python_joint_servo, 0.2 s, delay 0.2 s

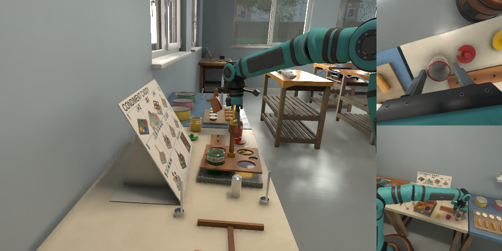R joints 49 14 92 -4 76 -52, 523 -553 64, -9 0 -100, -8 100 0, 66. Camera 503 576 408, 20 -93 -31, -98 -21 1
arm.servo_j([0.853, 0.250, 1.612, -0.070, 1.330, -0.911])
arm.gripper.move(0.066)

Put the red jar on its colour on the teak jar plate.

arm.servo_j([0.853, 0.255, 1.630, -0.070, 1.306, -0.910])
